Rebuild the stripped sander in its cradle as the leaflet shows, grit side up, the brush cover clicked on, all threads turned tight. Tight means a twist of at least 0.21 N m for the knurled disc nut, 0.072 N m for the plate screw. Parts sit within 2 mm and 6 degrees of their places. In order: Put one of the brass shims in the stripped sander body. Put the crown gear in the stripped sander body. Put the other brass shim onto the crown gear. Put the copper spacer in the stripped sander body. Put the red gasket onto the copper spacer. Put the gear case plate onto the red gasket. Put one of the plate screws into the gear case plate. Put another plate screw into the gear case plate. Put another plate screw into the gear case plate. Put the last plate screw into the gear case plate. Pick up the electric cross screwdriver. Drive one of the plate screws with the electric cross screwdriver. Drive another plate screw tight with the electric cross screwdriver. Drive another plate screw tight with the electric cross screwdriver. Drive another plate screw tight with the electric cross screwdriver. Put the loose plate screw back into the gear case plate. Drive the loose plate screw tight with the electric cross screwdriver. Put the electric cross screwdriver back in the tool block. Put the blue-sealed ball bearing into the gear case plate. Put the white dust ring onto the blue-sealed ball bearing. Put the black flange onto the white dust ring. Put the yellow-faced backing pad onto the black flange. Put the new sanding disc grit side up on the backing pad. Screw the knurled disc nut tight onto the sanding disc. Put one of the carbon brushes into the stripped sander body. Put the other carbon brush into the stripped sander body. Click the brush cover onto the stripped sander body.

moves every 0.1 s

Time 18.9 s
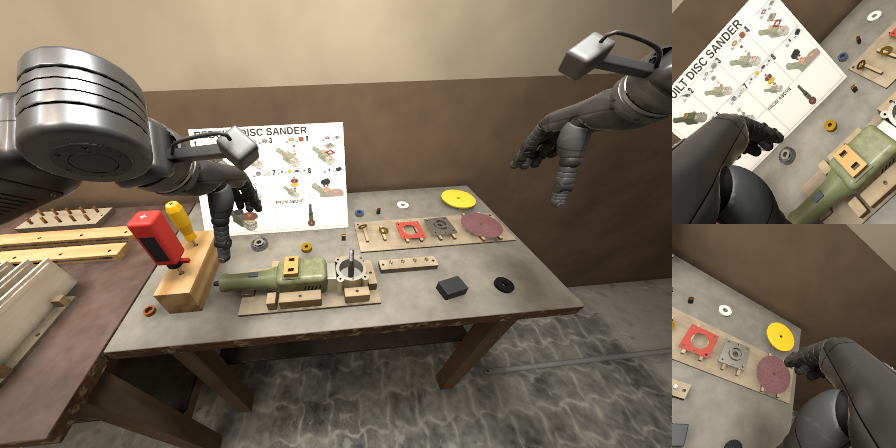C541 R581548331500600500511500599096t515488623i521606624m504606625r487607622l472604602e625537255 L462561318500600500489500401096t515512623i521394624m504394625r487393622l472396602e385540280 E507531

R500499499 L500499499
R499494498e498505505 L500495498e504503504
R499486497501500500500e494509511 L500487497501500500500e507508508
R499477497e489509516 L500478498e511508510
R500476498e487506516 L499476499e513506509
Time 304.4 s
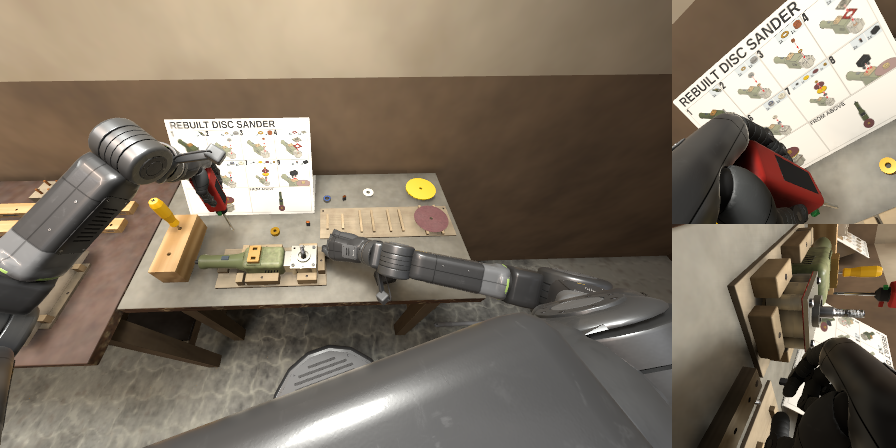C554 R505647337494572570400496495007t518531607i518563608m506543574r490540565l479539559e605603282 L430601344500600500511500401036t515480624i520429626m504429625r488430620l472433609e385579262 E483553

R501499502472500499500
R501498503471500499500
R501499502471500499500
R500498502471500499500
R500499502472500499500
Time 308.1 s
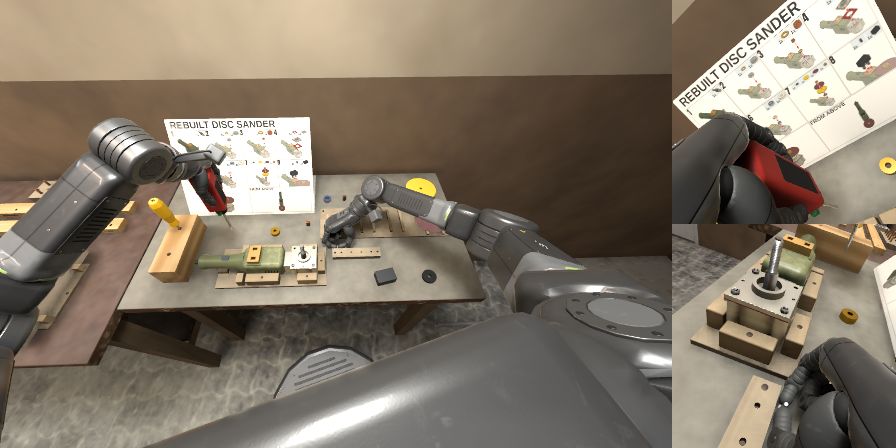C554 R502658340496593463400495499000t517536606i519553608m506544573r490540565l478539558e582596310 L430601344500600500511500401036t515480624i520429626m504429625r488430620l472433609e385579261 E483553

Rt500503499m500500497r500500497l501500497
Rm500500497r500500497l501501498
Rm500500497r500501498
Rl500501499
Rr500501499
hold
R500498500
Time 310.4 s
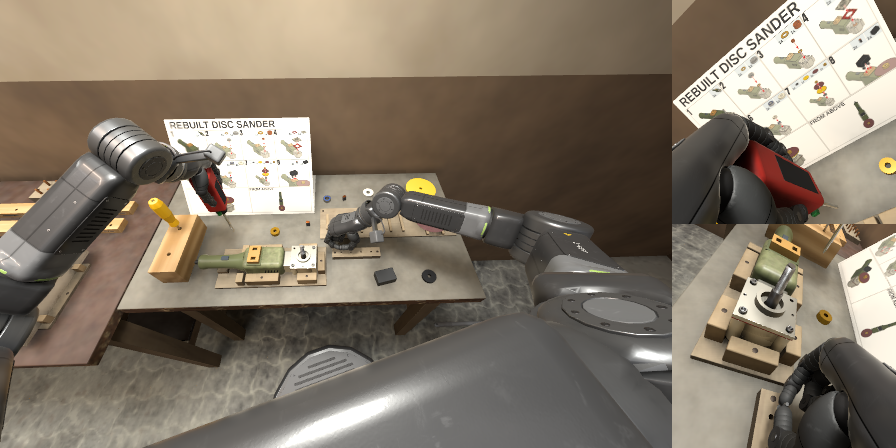C554 R504651334494599488403497523000t517536606i519552608m506544569r490541561l479541555e598590304 L430600344500600500511500401036t515480624i520429626m504429625r488430620l472433609e385579261 E483553

R504501479519519495500
R503501480518519494500
R503501482518519493500
R503502482518520491500
R503502482518520490500
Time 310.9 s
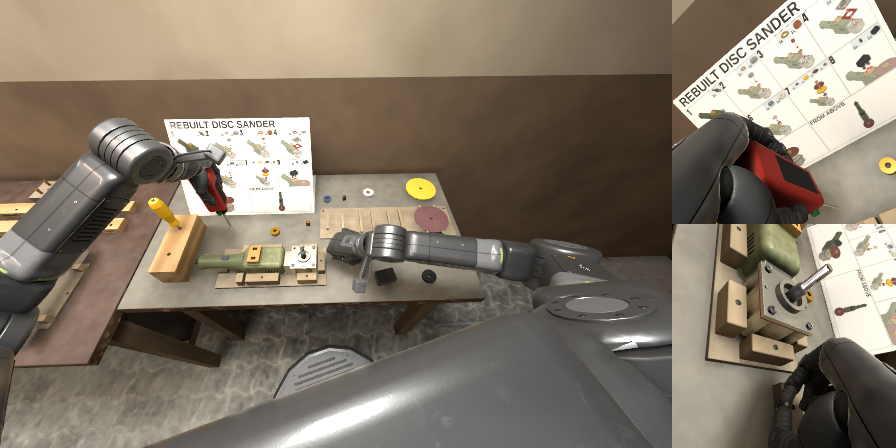C554 R506652326506598517414497551000t517536606i519552608m506544569r490541561l479541555e602597294 L430601344500600500511500401036t515480624i520429626m504429625r488430620l472433609e385579261 E483553

R504502482518521489500t501502499i500498500
R504502483517521487500 Lt501463487r500505499
R503503483516520486500
R503503483515520485500
R503504484513520484500
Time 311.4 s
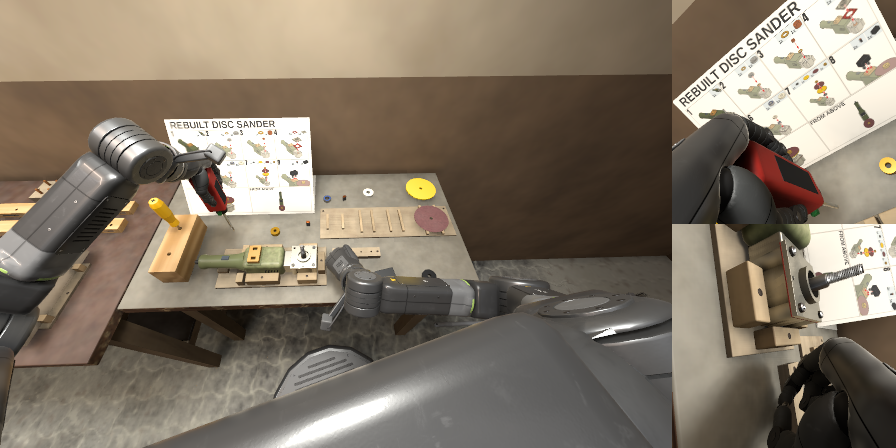C554 R509652320530589534432495573000t518536606i519552609m506544568r490541561l479541555e590613284 L430601344500600500511500401036t515480624i520429626m504429625r487430620l472433609e385579262 E483553

R503507486511517486500
R502510489508513488500
R502509493
R501504497502503496500
hold
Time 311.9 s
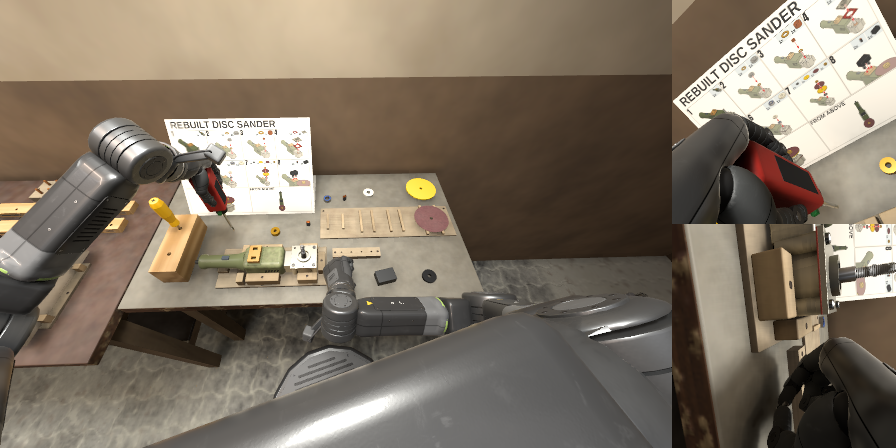C554 R510655316550579536446496584000t518536606i519552609m506544568r490541561l479541555e579621279 L430601344500600500511500401036t515480624i520429626m504429625r487430620l472433609e386579262 E483553

hold
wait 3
R500500500
Re500499504
hold
hold
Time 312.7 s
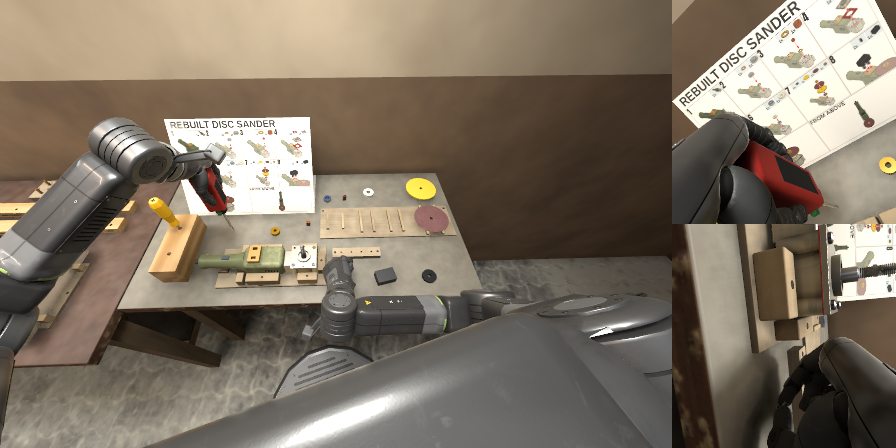C554 R510655316550578537445496584000t518536606i519552609m506544568r490541561l479541555e578620280 L430600344500600500511500401036t515480624i520429626m504429625r487430620l472433609e386579262 E483553

hold
R501501499t501503499i501497498
R501504499
R501505499
R501504499
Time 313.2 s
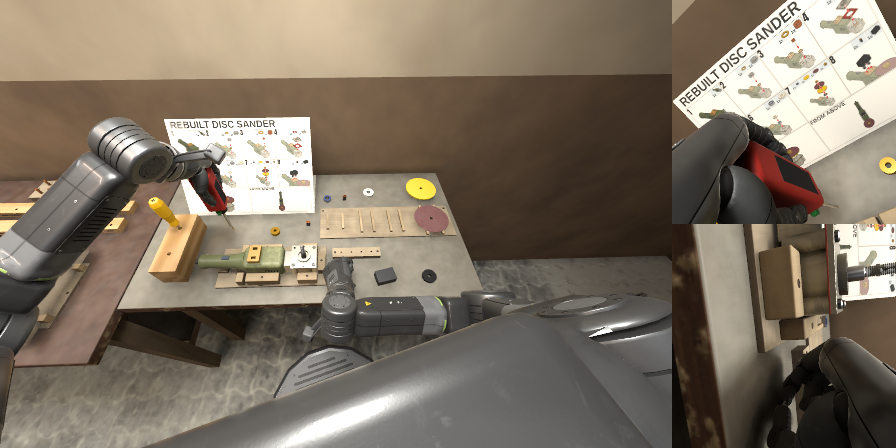C554 R510657316550578536445496584000t518537606i520552608m506544568r490541561l479541555e579620280 L430600344500600500511500401036t515480624i520429626m504429625r487430620l472433609e386579262 E483553

hold
hold
hold
Rt500501500i500499499
Rt500499500i500499500
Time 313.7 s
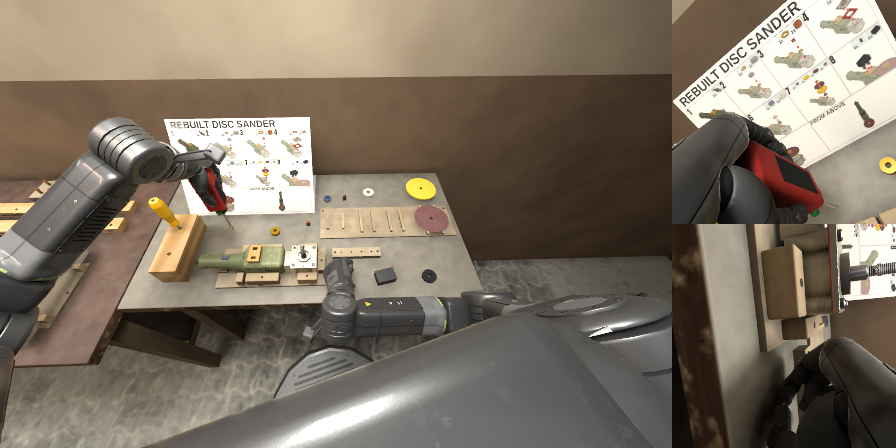C554 R510657316550578536445496584000t518537606i520552608m506544568r490541561l479541555e579620280 L430600344500600500511500401036t515480624i520429626m504429625r487430620l472433609e386579262 E483553

Ri500501500
Rt500498500i500502500
Rt500498500i500503500
Rt500497500i500503500
Rt500493501i499509500m500500502r500500502l500500501
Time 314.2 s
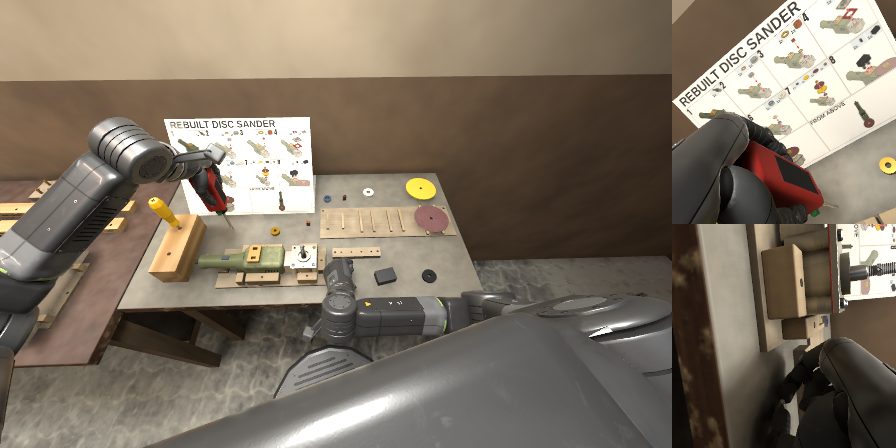C554 R511657316550578536445496584001t518533606i519556608m506544568r490541561l479541555e579620280 L430600344500600500511500401036t515480624i520429626m504429625r487430620l472433609e386579262 E483553

Rt500496500m500500504l500499503
Rt500499500m500500504l500498503
Rt500502500m500500503r500500502l500499503
Ri499500499m500500502
Rr500500502
hold
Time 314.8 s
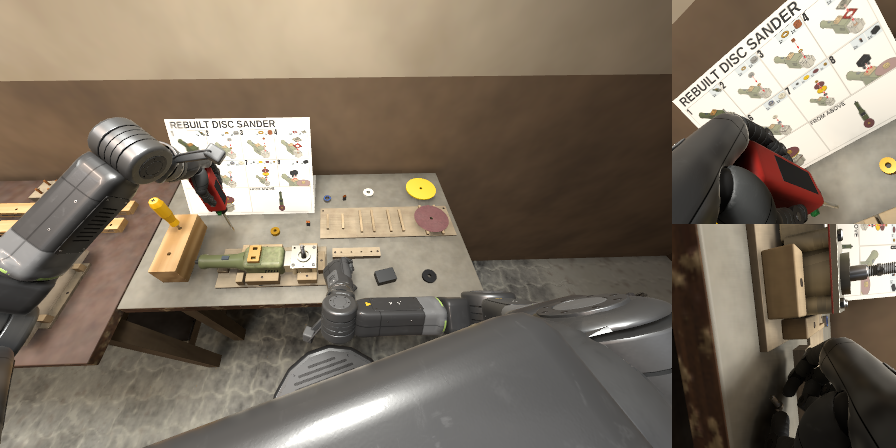C554 R511657316550578536445496584006t518531606i518562608m506543574r490541565l478539559e579620280 L430600344500600500511500401036t515480624i520429626m504429625r487430620l472433609e386579262 E483553

Rr500499501
Rr500499501
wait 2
R501495499
R501491499499500501500
R501489500497500505500
R502490500494500510500
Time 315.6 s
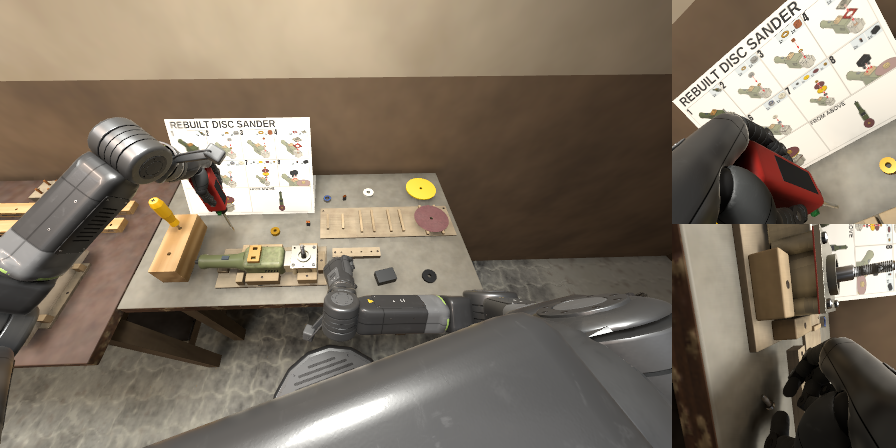C554 R510655316548580535445496584006t518532606i518563608m506543574r490540566l478539559e579620280 L430600344500600500511500401036t515480624i520429626m504429625r487430620l472433609e386579262 E483553

R503493501490499516500
R503496501488499520500
R504498502486499522500
R504498501486499522500e536480500
R504498502486499522500e537476501
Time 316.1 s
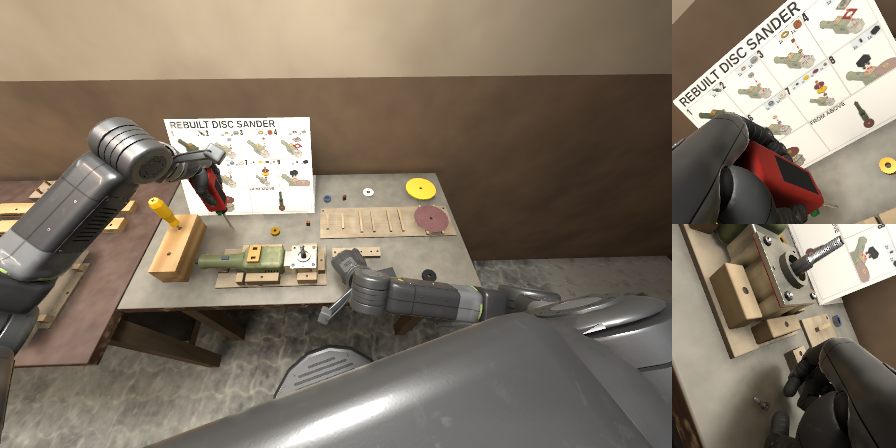C554 R511654316518597516446496584006t518532606i518563608m506543574r490540566l478539559e593614279 L430600344500600500511500401036t515480624i520429626m504429625r487430620l472433609e385579262 E483553

R504499501486499522500
R504499502486499522500
R503499501486498522500
R503500501486498522500
R503501502487499522500
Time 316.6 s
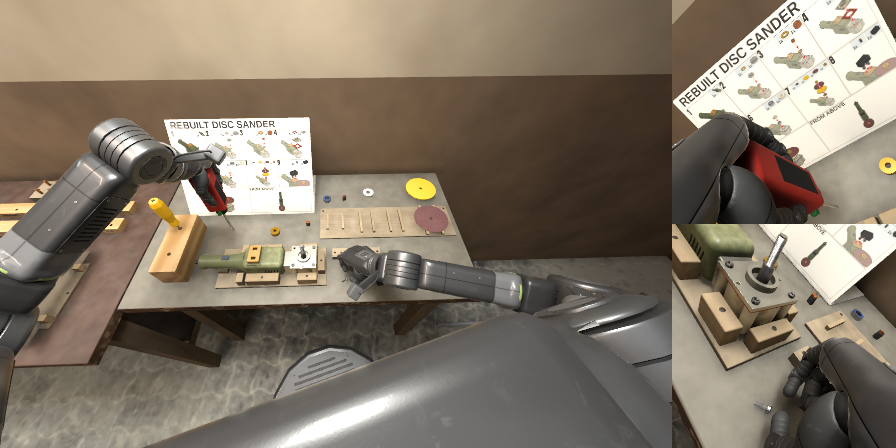C554 R510654316483598494445496583006t518532606i518563608m506543574r490540566l478539559e608602279 L430601344500600500511500401036t515480624i520429626m504429625r487430620l472433609e385579262 E483553

R503502502488500519500
R502503501491500515500
hold
R501500500498500503500
R500499499
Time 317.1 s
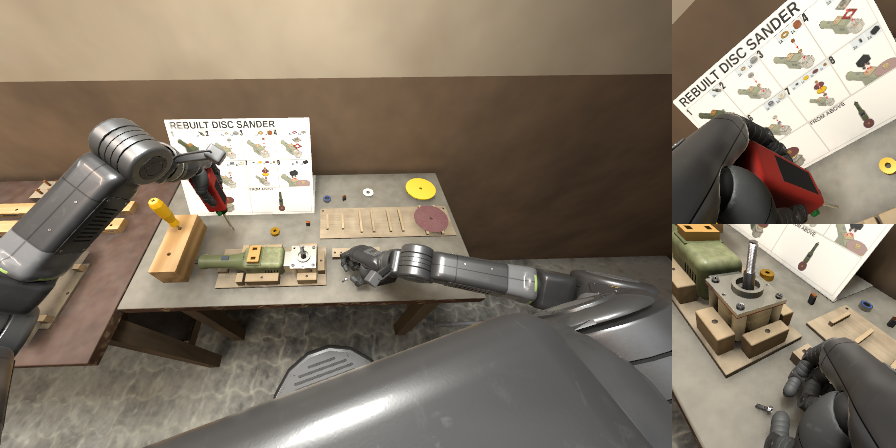C554 R510655316466593484446495584006t518532606i518563608m506543574r490540566l478539559e613596278 L430601344500600500511500401036t515480624i520429626m504429625r487430620l472433609e385579262 E483553

hold
hold
hold
R496504497
R493508494
R493511494
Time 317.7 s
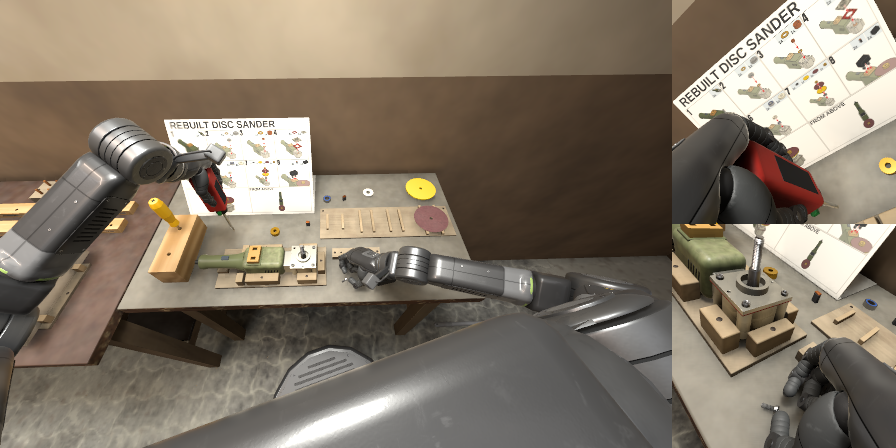C554 R509657315466593483446496584006t518532606i518563608m506543574r490540566l478539559e612598277 L430601344500600500511500401036t515480624i520429626m504429625r487430620l472433609e385579262 E483553

R497509497
hold
R500501499
hold
hold
Rt499499500
hold
R500499500
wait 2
Rt500505500i500495500
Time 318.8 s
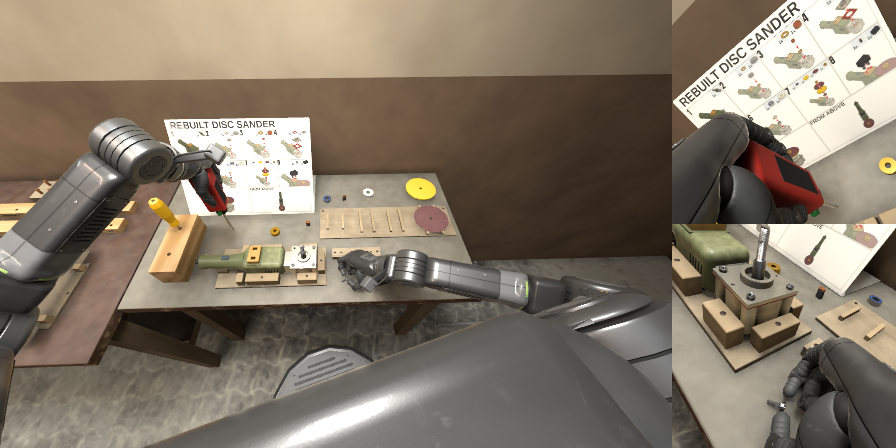C554 R509659315466593483446496584007t517531606i518563608m506543574r490540566l478539559e611600277 L430601344500600500511500401036t515480624i520429626m504429625r487430620l472433609e385579262 E483553

hold
hold
Ri500495500
Rt500501500 Lt502463487m501509498r501506499
Rt500502500i500498500
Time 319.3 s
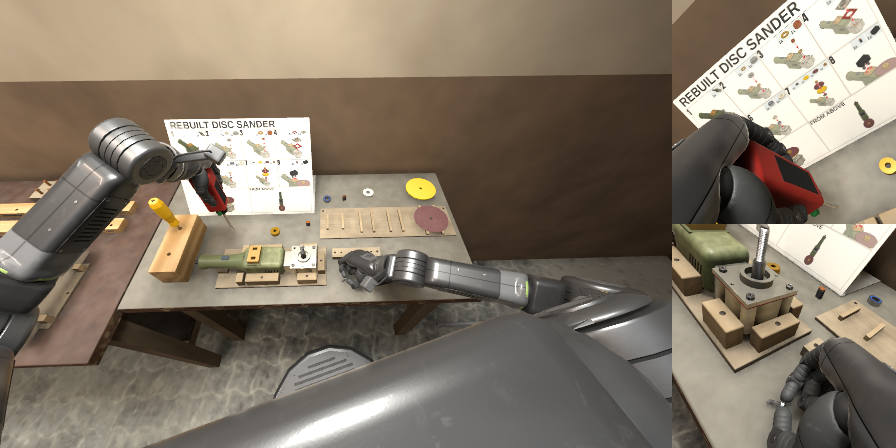C554 R509659315466593483446496584000t517536606i518556608m506543574r490540566l478539559e611600277 L430601344500600500511500401036t515480624i520429626m504429625r487430621l472433609e385579262 E483553

Rt500499499i500499499r500500499
R499500499t500500499m500500498r500500498l501500498
Rt501501499i501497499m500500497r500500497
Rm500500497r500500497l501500497
R500500499m500500497
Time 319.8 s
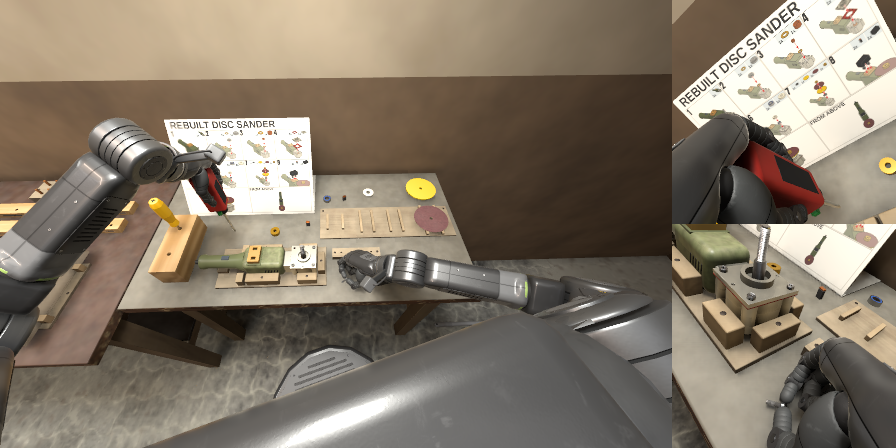C554 R508659315466593483446495584000t518536606i519555608m506543571r490540563l479539558e611600277 L430601344500600500511500401036t515479624i521429626m505429626r488430621l472433609e385579262 E483553

Rt500502499i500498499r500501498l500501498
Rm500500498
hold
R500500499
hold
hold
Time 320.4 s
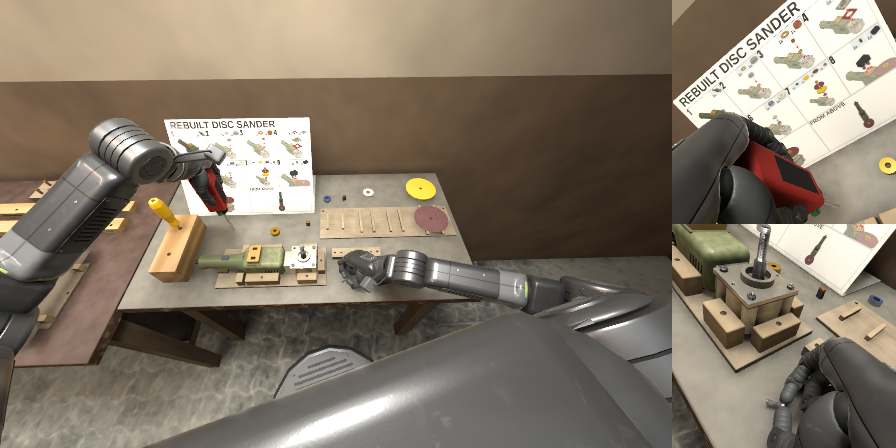C554 R508659315466593483446495584000t518536606i519555608m506544568r491541561l479540555e611600277 L430601344500600500511500401036t515479624i521429626m505429626r488430621l472433609e385579262 E483553

hold
R500501499
hold
R500500499
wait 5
Lt503463487r501507498
hold
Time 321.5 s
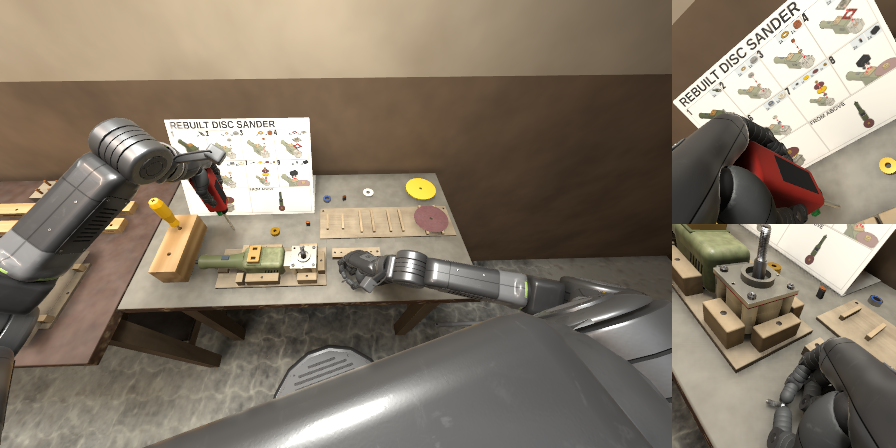C554 R508659315466593483446496584000t518536605i519555607m506544568r491541561l479540555e611600277 L430601344500600500511500401036t515479624i521429626m505429626r488430621l472433609e385579262 E483553

hold
R500498499
R500496499
hold
hold
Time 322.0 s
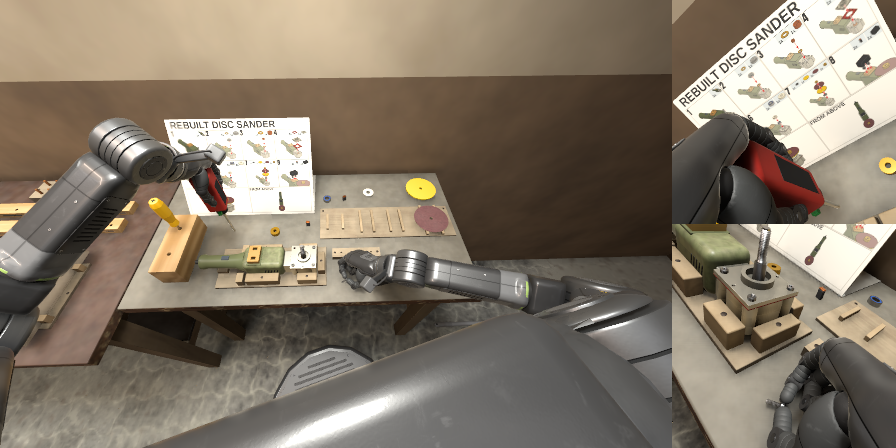C554 R509659315467593483446496584000t518536606i519555608m506544568r491541561l479540555e611600277 L430601344500600500511500401036t515480624i521429626m505429626r488430621l472433609e385579262 E483553

hold
hold
hold
R499498500
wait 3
R499488501502497498500
R498478504504494494500
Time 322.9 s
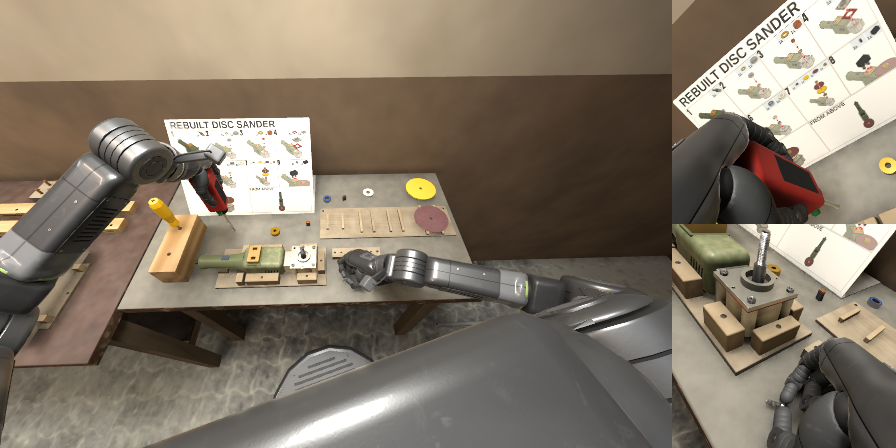C554 R508658315467593483445495583000t518536606i519555608m506544568r491541561l479540555e611599277 L430601344500600500511500401036t515480624i521429626m505429626r488430621l472433609e385579262 E483553

R497477509509490489500
R495486512512486485500
R495492514515484483500
R494494515516483483500
R496495514518484484500
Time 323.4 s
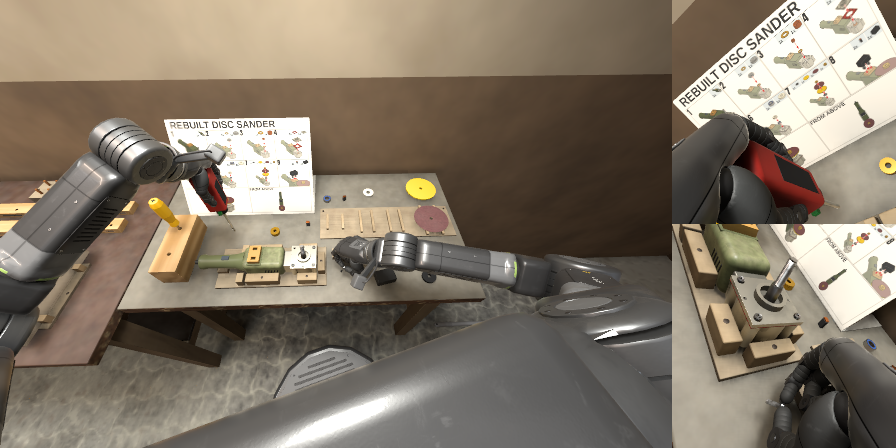C554 R507651321491600498427495569000t518536606i519555608m506544568r491541561l479540555e606598287 L430601344500600500511500401036t515480624i521429626m505429626r488430621l472433609e385579261 E483553

R495495514519484485500
R496495513520484486500
R496494513520483488500
R497495513521484489500
R498496513521484490500
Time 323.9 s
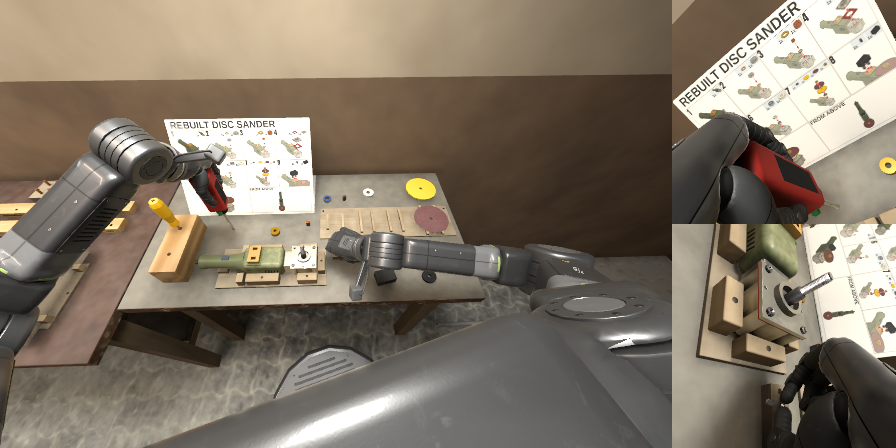C554 R506649329510595530411495545000t518536606i519555608m506544568r491541561l479540555e601599293 L430601344500600500511500401036t515480624i521429626m505429626r488430621l472433609e385579262 E483553

R498496513522484491500
R498496513523483493500
R499496513523483494500
R499496513523484496500
R500496514524484497500
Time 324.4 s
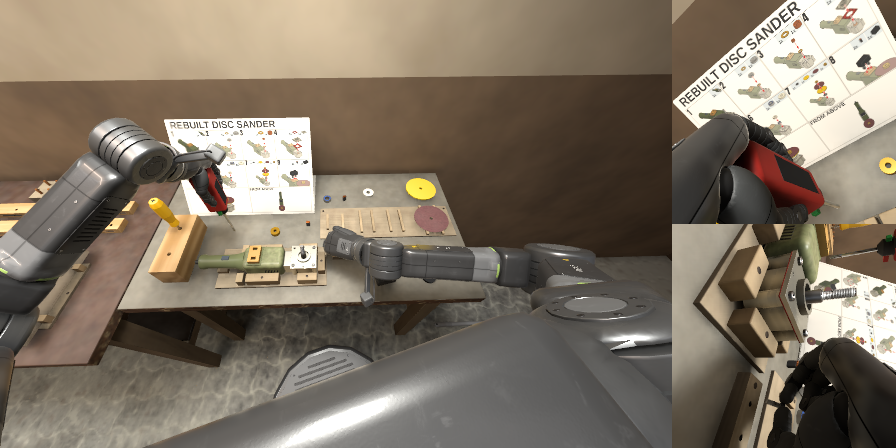C554 R505647338507576565402494517000t518536606i519555608m506544568r491541561l479540555e602598293 L430601344500600500511500401036t515480624i521429626m505429626r488430621l472433609e385579262 E483553

R500499513523485499500
R500507510519488499500e505502492
R500514506513491500500e502506491
R500512503
hold
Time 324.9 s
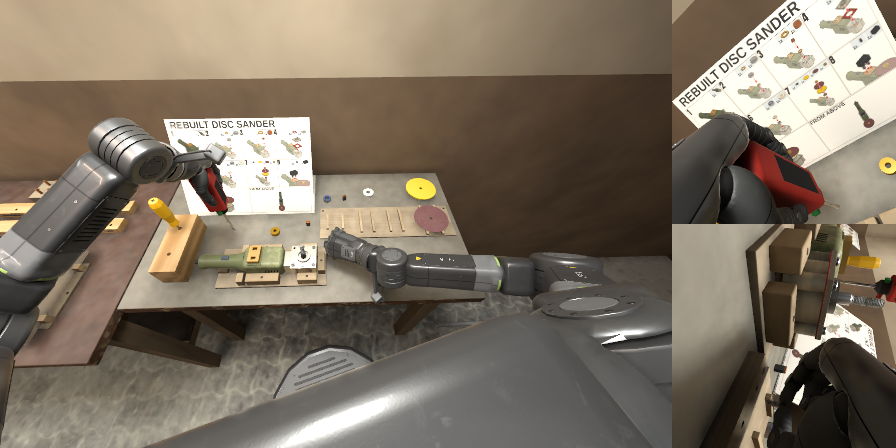C554 R504649343495556583400494498000t518536606i519555608m506544568r491541561l479540555e604599289 L430600344500600500511500401036t515480624i521429626m505429626r488430621l472433609e385579262 E483553

hold
hold
R500501499
R501503499
R501504499
R501503498
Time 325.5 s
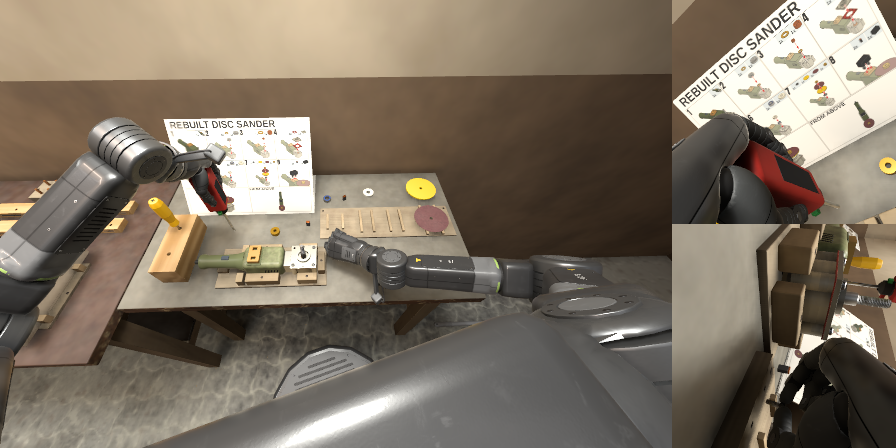C554 R505651343494556583400494498000t518536606i519555608m506544568r491541561l479540555e604600288 L430600344500600500511500401036t515480624i521429626m505429626r488430621l472433609e385579262 E483553

R500501497
R500500496
R500499496
R500499496
R500498497
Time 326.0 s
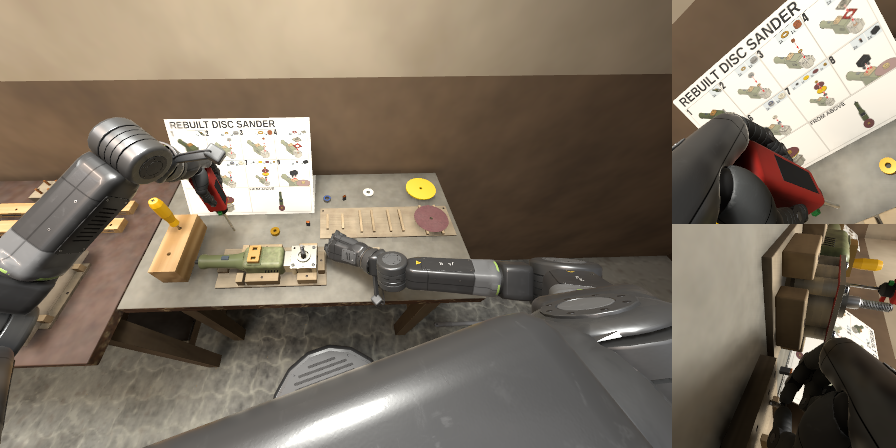C554 R505652342494556583400494498000t518536606i519555608m506544568r491541561l479540555e604601287 L430600344500600500511500401036t515480624i521429626m505429626r488430621l472433609e385579262 E483553

R500499497
hold
hold
hold
R500499498
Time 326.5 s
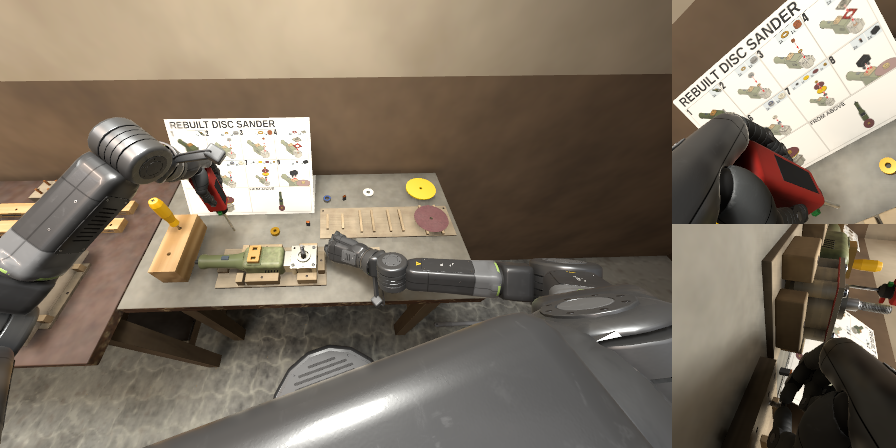C554 R505652341494556583400494498000t518536606i519555608m506544568r491541561l479540555e604601287 L430600344500600500511500401036t515480624i521429626m505429626r488430621l472433609e385579262 E483553

R500499497
hold
hold
hold
R500497499
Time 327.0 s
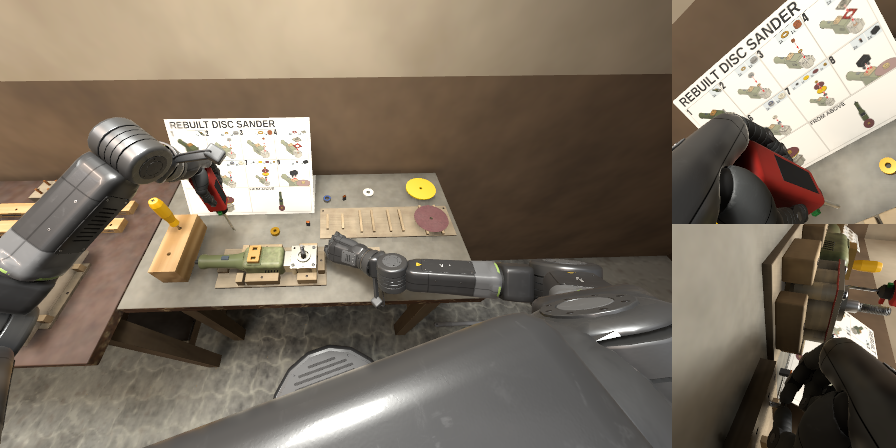C554 R505652341494556583400494498000t518536606i519555608m506544568r491541561l479540555e604601287 L430600344500600500511500401036t515480624i521429626m505429626r488430621l472433609e385579262 E483553

R500496499
R501494499
R501495499
R500496497
R500498494
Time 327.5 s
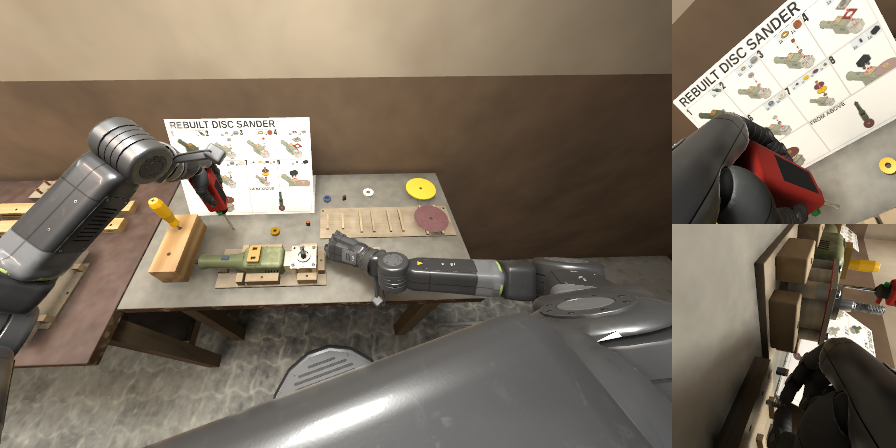C554 R505650341494556583400494498000t518536606i519555608m506544568r491541561l479540555e605600287 L430600344500600500511500401036t515480624i521429626m505429626r488430621l472433609e385579262 E483553

R501499491
R502499489
R502499490
R501499493
R500500496
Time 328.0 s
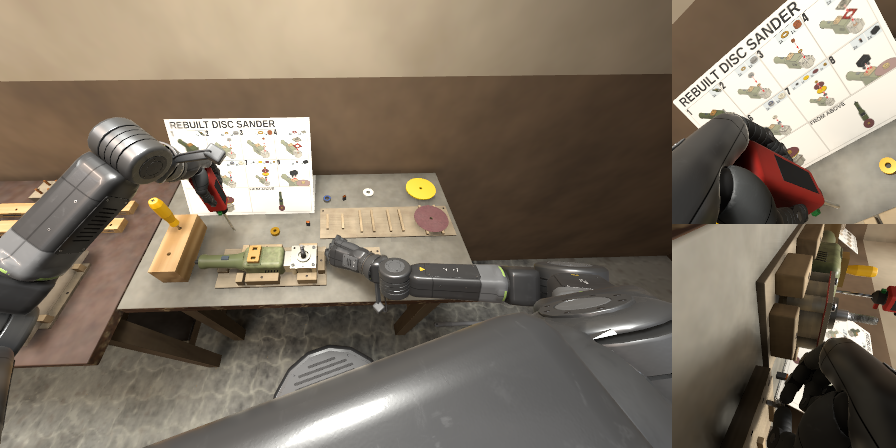C554 R505650337494556583400494498000t518536606i519555608m506544568r491541561l479540555e606600285 L430600344500600500511500401036t515480624i521429626m505429626r488430621l472433609e385579262 E483553

hold
hold
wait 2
R500500499
R500501499
hold
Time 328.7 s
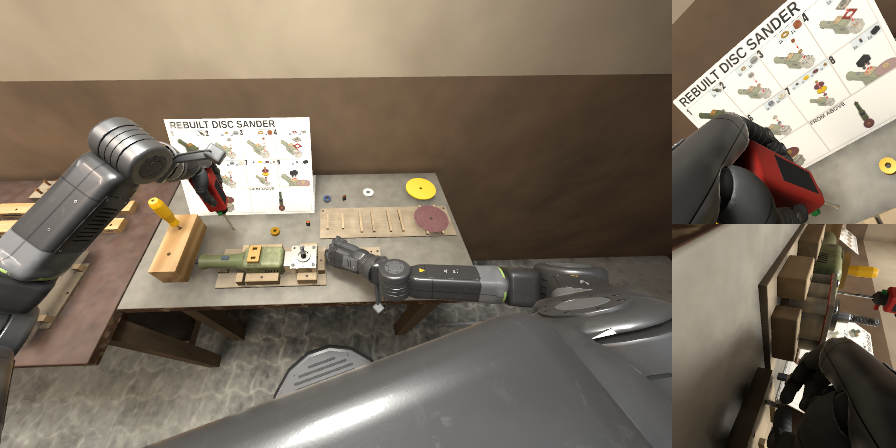C554 R505651336494556583400494498000t518536606i519555608m506544568r491541561l479540555e605601285 L430600344500600500511500401036t515480624i521429626m505429626r488430621l472433609e385579262 E483553

R500500499
hold
hold
hold
hold
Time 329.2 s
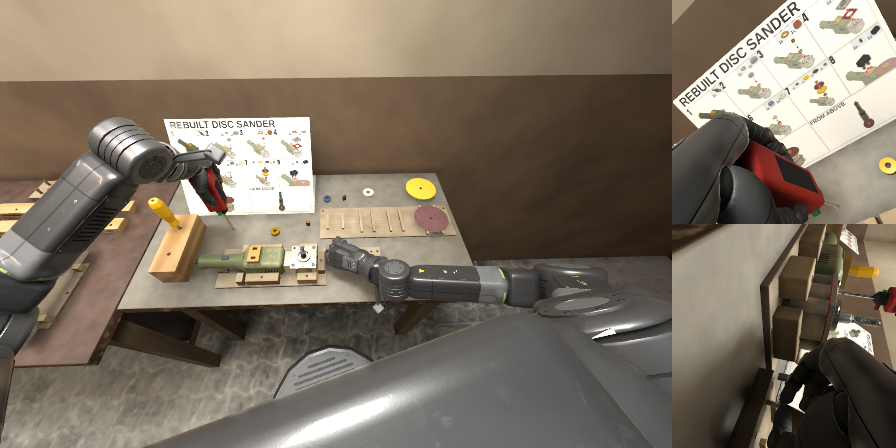C554 R505651336494556583400494498000t517536606i519555608m506544568r491541561l479540555e605601285 L430600344500600500511500401036t515480624i521429626m505429626r488430621l472433609e385579262 E483553

R501500499
hold
Lt504463487m499510497
hold
hold
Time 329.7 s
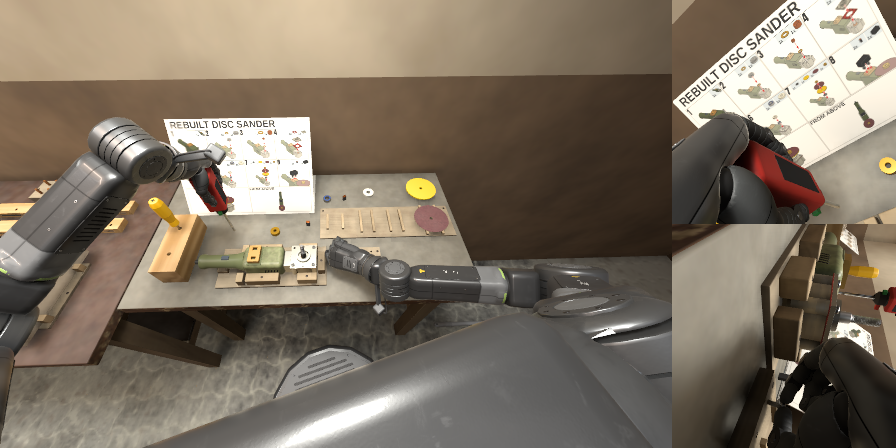C554 R505651336494556583400494498000t517536606i519555608m506544568r491541561l479540555e606601285 L430600344500600500511500401036t517480624i521428626m504429626r488431621l472433609e385579262 E483553

R500498499
R500497500
Lt501463487r500506498
R500497501
R500499500
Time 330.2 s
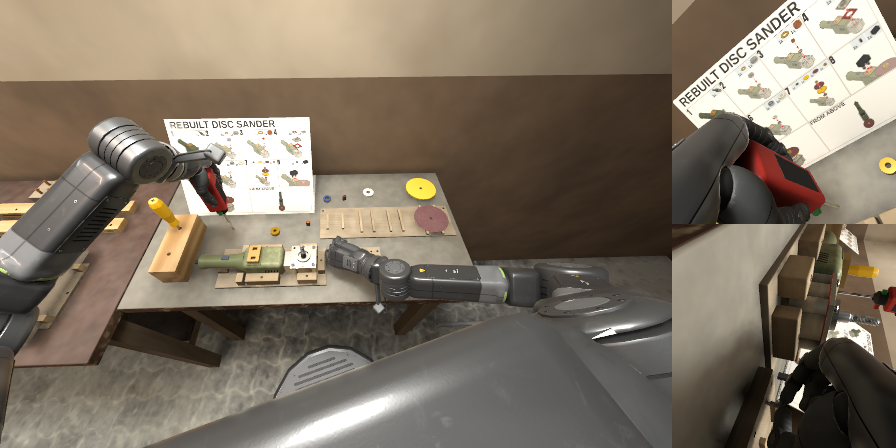C554 R505650337494556583400494498000t518536606i519555608m506544568r491541561l479540555e606601285 L430600344500600500511500401036t517480624i520428626m503429626r488432620l472433609e385579262 E483553

R500500500
R500501499
Lt500463487
R500500499
hold
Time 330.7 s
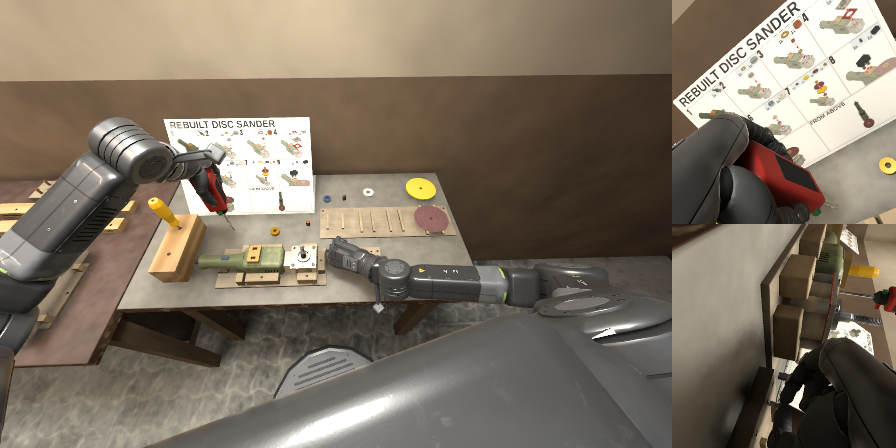C554 R505651337494556583400494498000t518536606i519555608m506544568r491541561l479540555e605601285 L430600344500600500511500401036t517480624i520428626m503429626r487431620l472433609e385579262 E483553

hold
hold
R500500499
Lt499463487m501509497
R500500499
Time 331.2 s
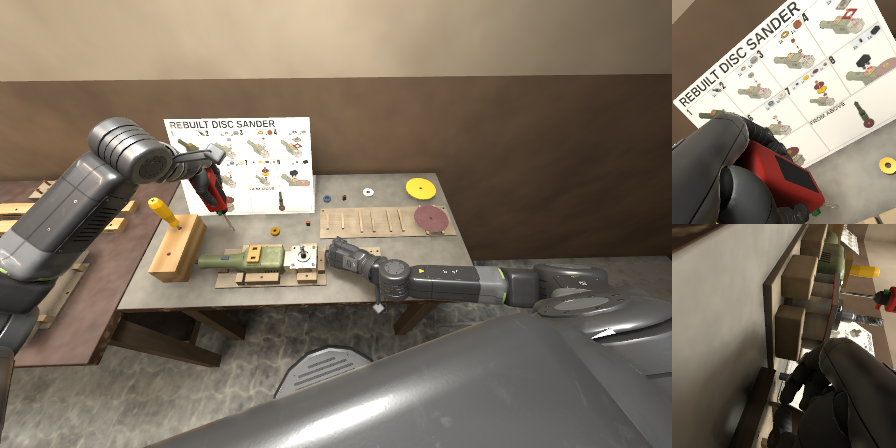C554 R505651337494556583400494498000t518536606i519555608m506544568r491541561l479540555e605601284 L430600344500600500511500401036t516480624i520428626m504429626r487431620l472433609e385579262 E483553

hold
hold
R500501499
hold
R500502499
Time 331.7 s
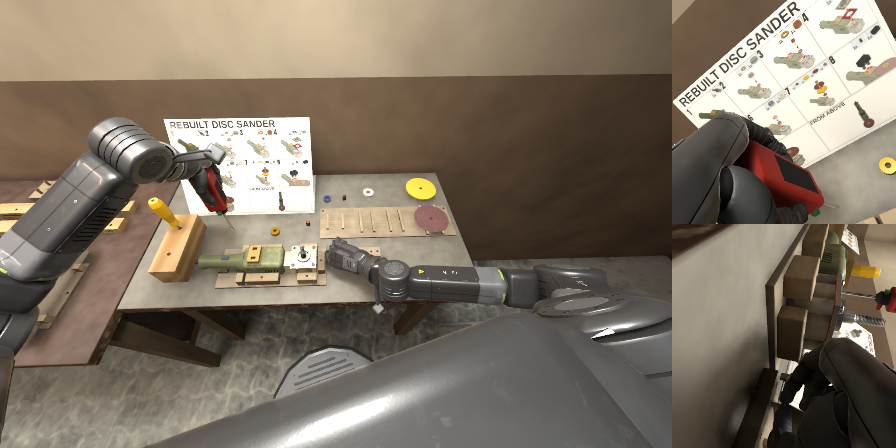C554 R505652337494556583400494498000t518536606i519555608m506544568r491541561l479540555e605601284 L430600344500600500511500401036t515480624i520429626m504429626r487431620l472433609e385579262 E483553

R500501499
hold
hold
hold
Rt500501500i500499499
Rt499500500i500499500
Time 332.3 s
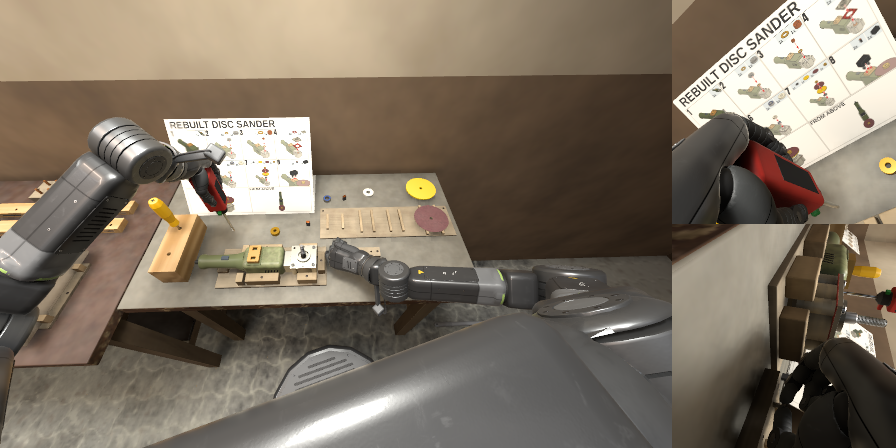C554 R505652337494556583400494498000t518536606i519555608m506544568r491541561l479540555e605602284 L430600344500600500511500401036t515480624i520429626m504429626r487431620l472433609e385579262 E483553

Rt500499500i500501500
Rt500498500i500502500
Rt501497500i500503500
Rt500494500i499508500m500500502r500500502l500500502
Rt500497501m500499503
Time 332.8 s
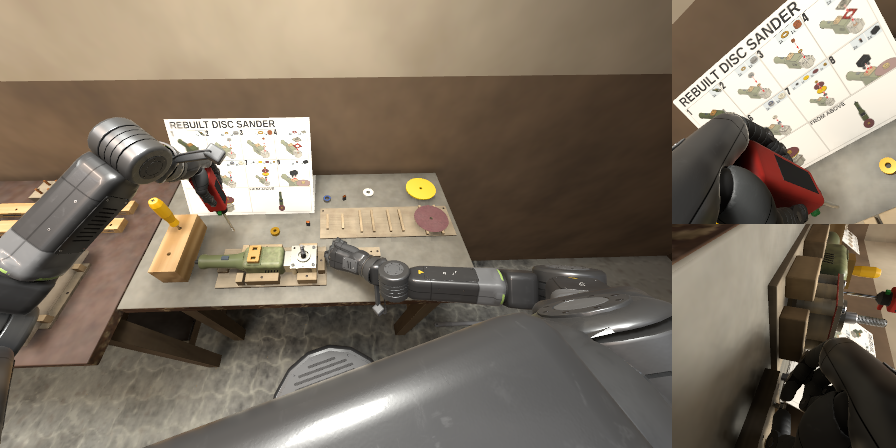C554 R505652337494556583400494498004t518532606i519559608m506543569r491541562l479540556e605602284 L430600344500600500511500401036t515480624i520429626m504429626r487431620l472433609e385579262 E483553

Rm500500505r500499503
Rr499500502l500500502
Rr499500502
Rr500500502
Rm500500501l500499501
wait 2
R500494499
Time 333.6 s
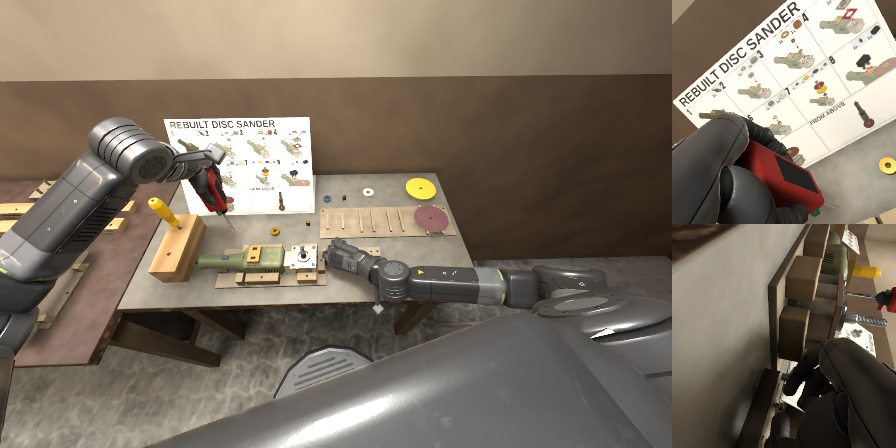C554 R505652337494556583400494498008t517531607i518564608m506543574r490540566l478539559e605602284 L430600344500600500511500401036t515480624i520429626m504429626r487431620l472433609e385579262 E483553

R500487499
R500478499
R500474499
R500480499
hold
